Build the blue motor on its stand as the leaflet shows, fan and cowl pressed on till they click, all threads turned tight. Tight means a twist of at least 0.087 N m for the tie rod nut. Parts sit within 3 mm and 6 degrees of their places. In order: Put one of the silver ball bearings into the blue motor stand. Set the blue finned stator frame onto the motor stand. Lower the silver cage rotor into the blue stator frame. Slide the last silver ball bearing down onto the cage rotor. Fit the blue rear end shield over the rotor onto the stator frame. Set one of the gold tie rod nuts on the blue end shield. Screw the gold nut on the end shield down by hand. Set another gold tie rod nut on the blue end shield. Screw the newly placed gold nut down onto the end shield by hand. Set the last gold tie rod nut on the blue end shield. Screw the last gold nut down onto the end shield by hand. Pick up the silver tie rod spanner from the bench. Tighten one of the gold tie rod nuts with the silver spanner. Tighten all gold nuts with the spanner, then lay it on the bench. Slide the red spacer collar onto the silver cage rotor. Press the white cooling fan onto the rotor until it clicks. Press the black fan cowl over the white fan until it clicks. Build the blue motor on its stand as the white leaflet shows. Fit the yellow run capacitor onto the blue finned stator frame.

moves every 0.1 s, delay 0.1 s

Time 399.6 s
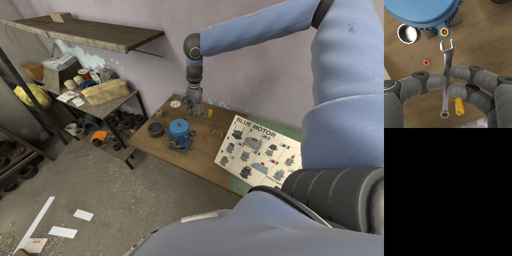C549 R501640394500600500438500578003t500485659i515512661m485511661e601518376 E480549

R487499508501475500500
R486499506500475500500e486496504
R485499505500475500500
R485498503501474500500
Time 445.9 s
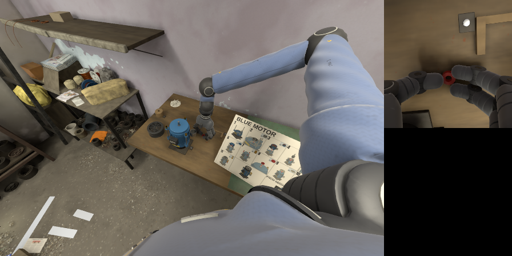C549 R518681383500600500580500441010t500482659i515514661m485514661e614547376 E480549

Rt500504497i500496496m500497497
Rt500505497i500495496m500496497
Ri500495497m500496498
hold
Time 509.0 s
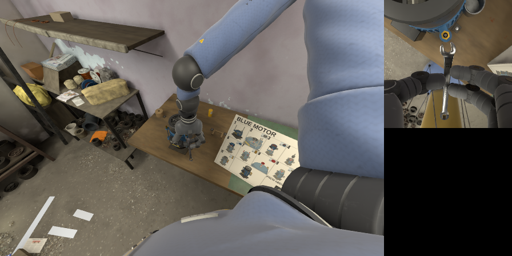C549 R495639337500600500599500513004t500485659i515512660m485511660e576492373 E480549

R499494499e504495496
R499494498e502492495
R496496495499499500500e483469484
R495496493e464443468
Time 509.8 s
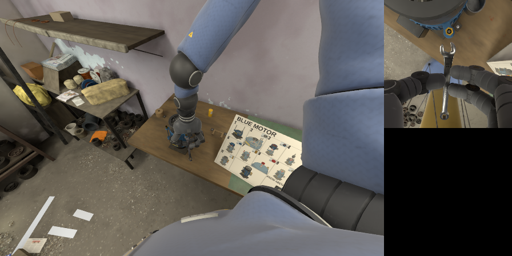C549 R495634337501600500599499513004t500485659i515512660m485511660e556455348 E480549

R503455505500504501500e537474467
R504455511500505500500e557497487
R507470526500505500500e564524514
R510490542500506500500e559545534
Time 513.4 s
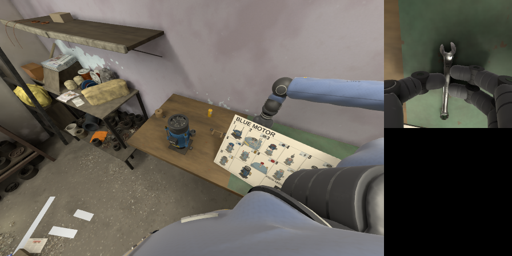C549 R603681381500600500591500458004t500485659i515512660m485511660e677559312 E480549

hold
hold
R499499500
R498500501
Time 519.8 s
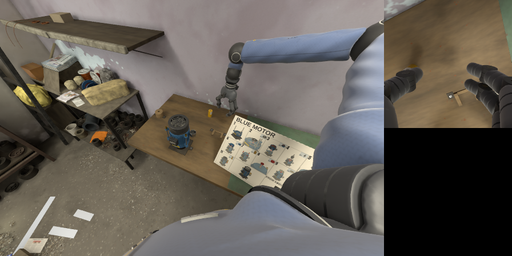C549 R550654421500600499557499418066t500449677i515537678m485537678e635537362 E480549

R460488527501511500500t500512500i500496500m500496500e460491526
R464494524501510500500t500512500
R473501518500509500500t500501499i500497499m500497499
R485507510501507501500t500503499i500495499m500496499
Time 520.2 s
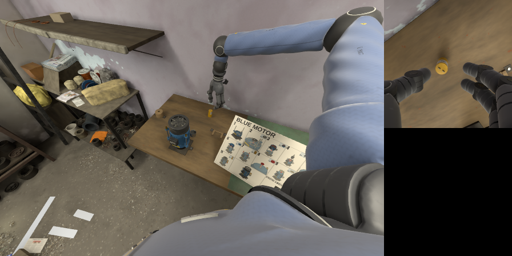C549 R536652432501600499543499410050t500461677i515533678m485533678e619535372 E480549

R494509503501505501500i500499500m500499500
R500505499t500506500i500498500m500498500
Rt500507499i500498499m500497499
Rt500501500i500502500m500502500
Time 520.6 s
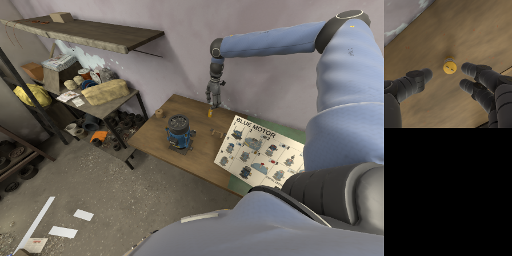C549 R534655433500600499539500408043t500465676i515530678m485530678e618536373 E480549

Rt500500501
R499501498t500499501m500503501
R498509497
R498517496501499500500
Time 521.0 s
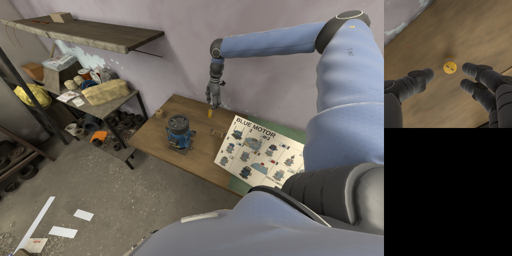C549 R534657433500600500539500408045t500465677i515533678m485533678e618537373 E480549

R498524496
R499526497
R499521498e495510504
R500513498
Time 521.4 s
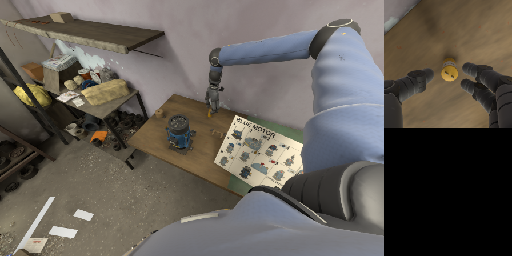C549 R534668432500600500540500408045t500465677i515533678m485533678e616542374 E480549

R499504499
hold
hold
hold
hold
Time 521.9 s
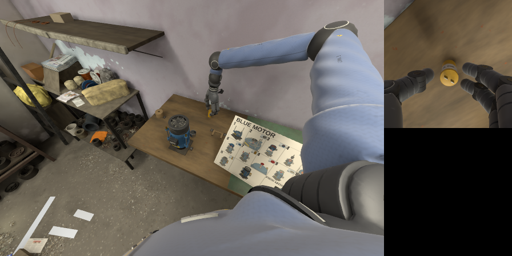C549 R534670432500600500540500408045t500465677i515533678m485533678e616543374 E480549

Rt500503500i500498500m500497500
Rt500505500i500496500m500495500
Rt500505500i500496500m500495500
R499497499t500505500i500496500m500495500
Rt500505500i500496500m500495500
Rt500505500i500496500m500495500
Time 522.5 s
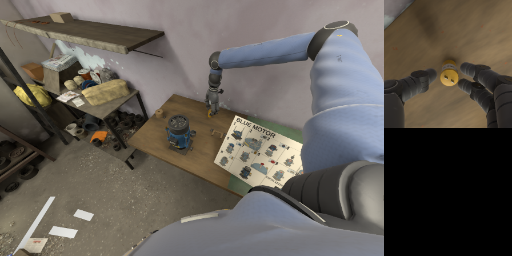C549 R533670432500600500540500408034t500472677i515528678m485527678e616543374 E480549

Rt500505500i500496500m500495500
Rt500505500i500496500m500495500
Rt500505500i500496500m500495500
Rt500501500i500496500m500499500
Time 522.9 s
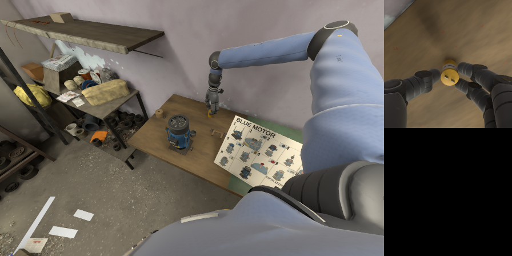C549 R533670432500600500540500408023t500477677i515524678m485522678e616543374 E480549

Ri500500501
Rt500505498i500498499m500496498
Rt500510496i500495498m500492497
Rt500513495i500492497m500490497
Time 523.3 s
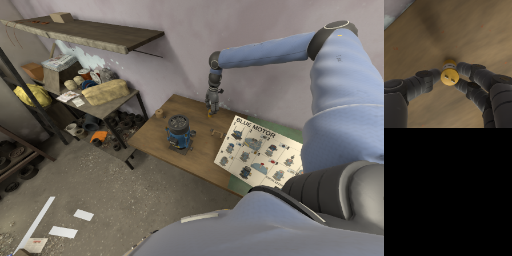C549 R533670432500600500540500408021t500478677i515522678m485521678e616543374 E480549

hold
hold
Ri500492497m500490497
hold
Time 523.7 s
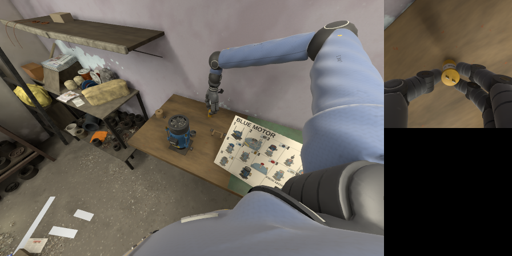C549 R533670432500600500540500408019t500480676i515522678m485521678e616543374 E480549

hold
hold
R500489498
R500480498
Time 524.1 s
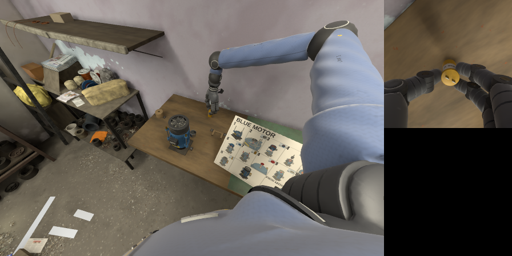C549 R533669432500600500540500408019t500480676i515522677m485520678e617542374 E480549

R498469498
R496462494
R490461482e502483496
R484465469e500480496
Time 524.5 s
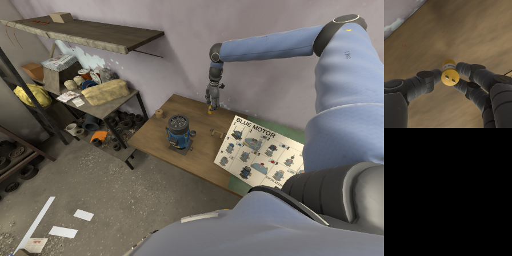C549 R532656430500600501540501408019t500479676i515522677m485520678e619536372 E480549

R479468463e495474497
R478471460499501499500e494476498
R478472459e493473497
R478473459e492470496
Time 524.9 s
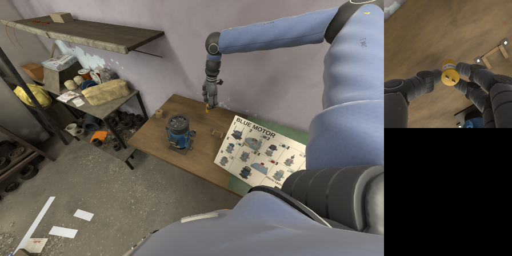C549 R524642414500600501539501408019t500480676i515522677m485520678e617524370 E480549

R478472459e492475497
R478472458499501500500e494483498
R478473459e492483498
R477473459e487472496
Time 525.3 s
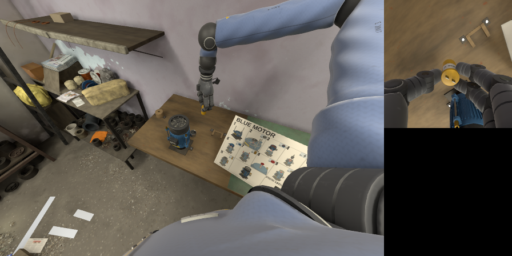C549 R515631397500600501538501408019t500480676i515522677m485520678e613513369 E480549

R477473459e485469495
R477472458e487475496
R478473459499501500500e488481497
R479476461e487484499
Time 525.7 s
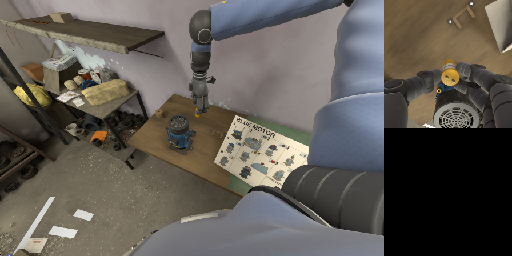C549 R505619380500600501538501408019t500480676i515522677m485520678e606501367 E480549

R483492469e488494503
R488509480e491505507
R494523490e495516510
R498528496e498519510
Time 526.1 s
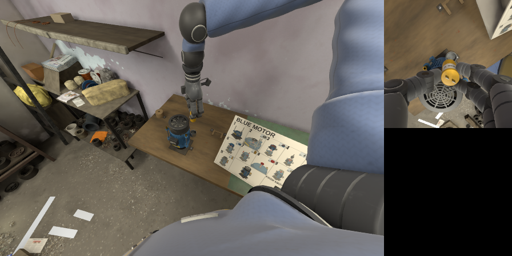C549 R499619369501600501538501407019t500480676i515522677m485520678e601501370 E480549

R499524498e500516508
R499516498e501513506
R499507498e502508503
Re504503500
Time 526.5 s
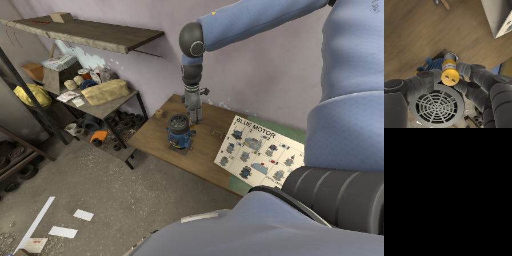C549 R499629369501600500538500407019t500480676i515522677m485520678e599505372 E480549

R499498498
hold
R499499499
R500504499499500501500
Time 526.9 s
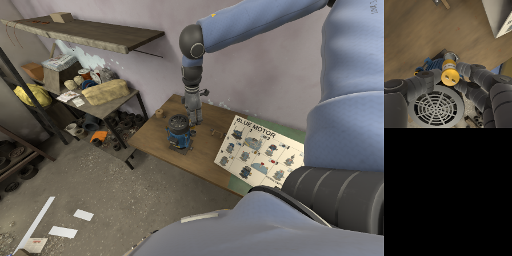C549 R499628369500600500538500407019t500480676i515522677m485520678e599505372 E480549

R502510498
R503515498499500500500
R502517499499500500500
R500515499
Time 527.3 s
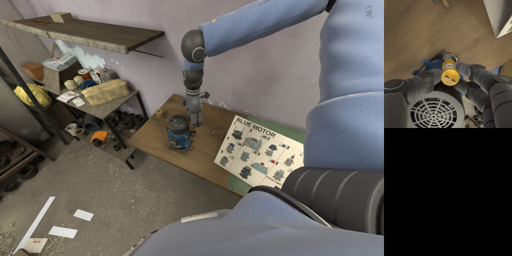C549 R500634368500600499538499407019t500480676i515522677m485520678e600510374 E480549

R500510499
R500504498
hold
hold
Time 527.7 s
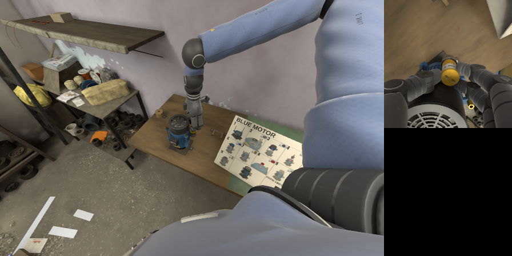C549 R500638368500600498538499407019t500480676i515522677m485520678e600512375 E480549

hold
hold
R498500499499501500500
R498501499t500510497
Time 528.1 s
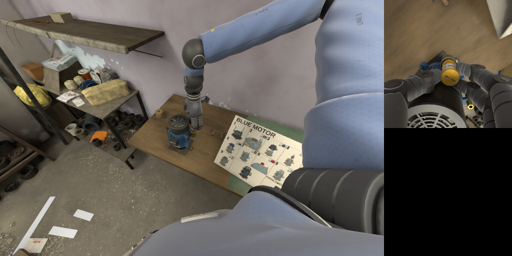C549 R500638368499600498537498407019t500480676i515522677m485520678e600512375 E480549

R499502499
R499503499
R499503498e502503501
R499504498e502503501
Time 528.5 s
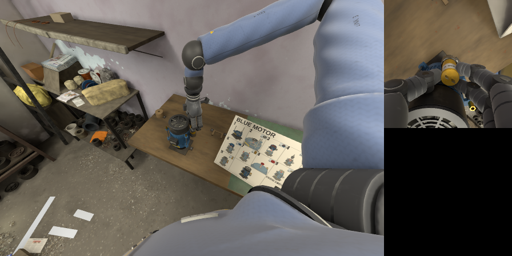C549 R500640368499600497537498407019t500479676i515522677m485520678e600513375 E480549

R499504499e502504501
R499504499e503504501
R499503498
R500503498
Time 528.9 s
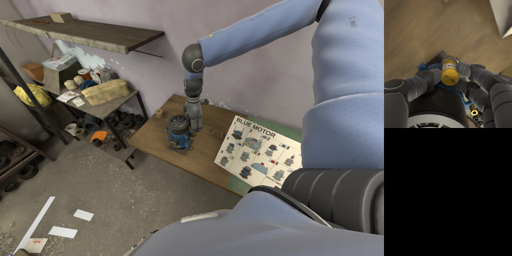C549 R500643369499600497537498407019t500479676i515522677m485520678e599514376 E480549

R500504499
R499504499
R499504498
R499503498
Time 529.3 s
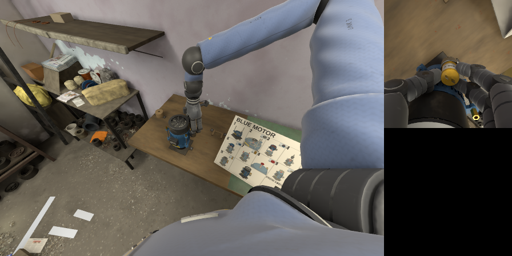C549 R500645369500600497537498407019t500479676i515522677m485520678e598516377 E480549

hold
R500499499
hold
R499499498
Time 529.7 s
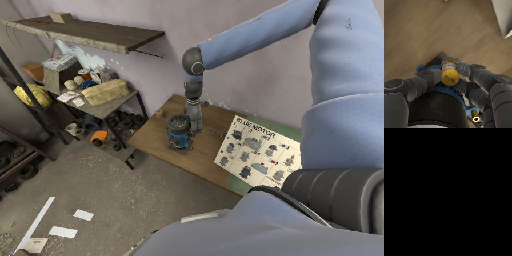C549 R500645369499600497537498407019t500479676i515522677m485520678e599516377 E480549

hold
hold
hold
Rt500509497i500493498m500492497
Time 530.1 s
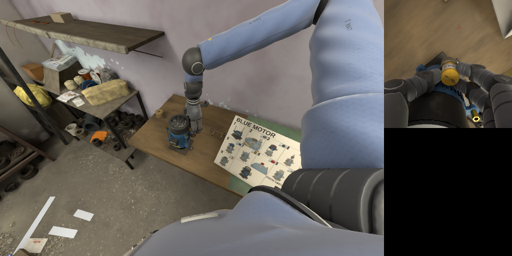C549 R500645368499600497537498407019t500479676i515522677m485520678e599516377 E480549

Rt500504499i500497499m500497499
Rt500499500i500501500m500501500
Rt500498500i500502500m500502500
Rt500497500i500503500m500503500
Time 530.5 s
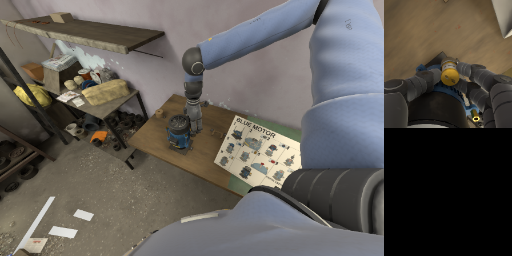C549 R500645368499600497537498407022t500477677i515523677m485522678e599516377 E480549

Rt500496500i500504500m500504500
Rt500493500i500507500m500507500
Ri500505500
Ri500502501
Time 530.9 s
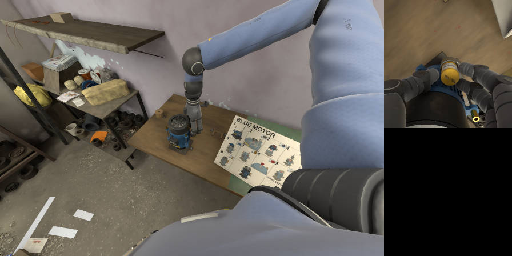C549 R500645368499600497537498407035t500471677i515529677m485528678e599516377 E480549

hold
R500498499
R499492499
R499485499
R499477498
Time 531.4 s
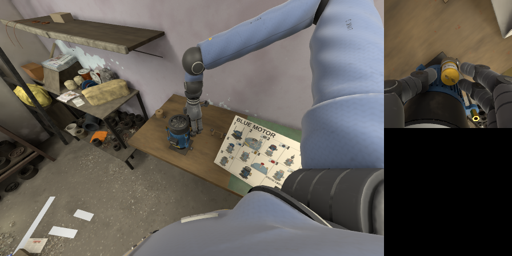C549 R500643369499600497537498407037t500470677i515529678m485529678e599514376 E480549

R499472498
R499474499
R500481499e506490494
R499489499
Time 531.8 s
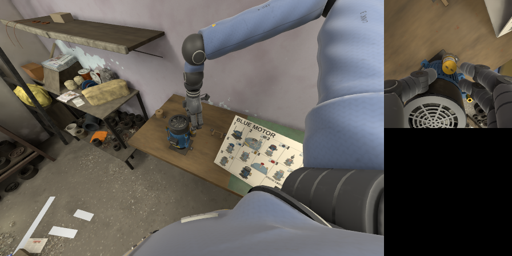C549 R500633369499600497537498407037t500470677i515529678m485529678e601509373 E480549

hold
hold
hold
hold
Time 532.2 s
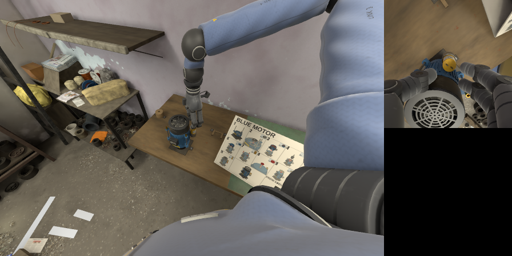C549 R500632369499600497537498407037t500470677i515529678m485529678e601508373 E480549

hold
R499492499501496498500t500493500i500506500m500506500
R499484501503490496500t500485500i500515500m500514500
R497475506505484493500t500478500i500522500m500522500
R497470510506480490500t500477500i500524500m500524500e467458492
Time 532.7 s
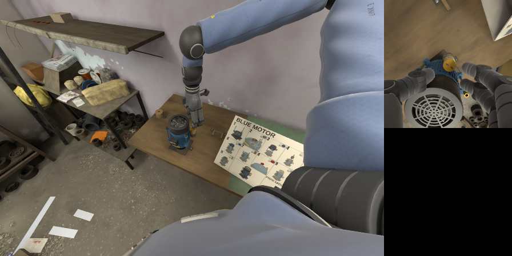C549 R500627369503600500546499411056t500460677i515538679m485538678e596502372 E480549

R497469515508478489500e464448485
R498470518509477490500i500509499e471457484
R499470522510476491500e480469486
R500468526512474491500
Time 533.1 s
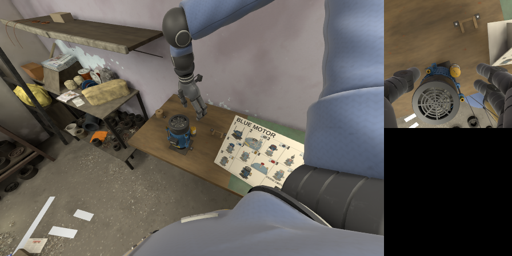C549 R500614378515598515573499432095t500441677i515558678m485558678e584482366 E480549

R500469526514473492500e489467480
R499472524515473493500e494465476
R499479519514475495500e504479483
R500490514512477497500e514496493
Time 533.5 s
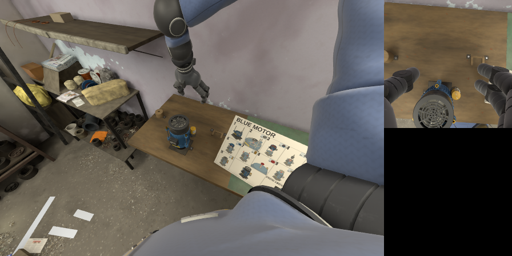C549 R500602390515590540594500466096t500440677i515559678m485558678e581469357 E480549

R501500509510482498500e515506500
R501506504508488499500e510510505
R499506500504494500500e506508505
R498501498502498500500
